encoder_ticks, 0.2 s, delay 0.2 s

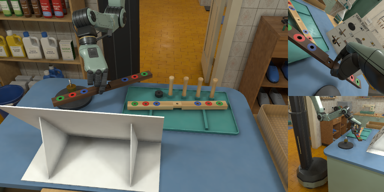R joints 29 17 96 18 -80 -39, 628 -223 961, 3 -12 -99, 99 17 1, 15, tips 20 33 148, 21 80 150, 9 54 76, -13 51 68. Torso joints 751. Camera 1379 -249 1480, -76 21 -61, 27 96 0
2380,2244,3144,2254,1138,1607,15,20,33,148,21,80,150,9,54,76,-13,51,68,751

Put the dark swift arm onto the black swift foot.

2527,2291,3138,2378,1003,1411,0,23,57,141,24,57,143,9,54,75,-13,52,68,751
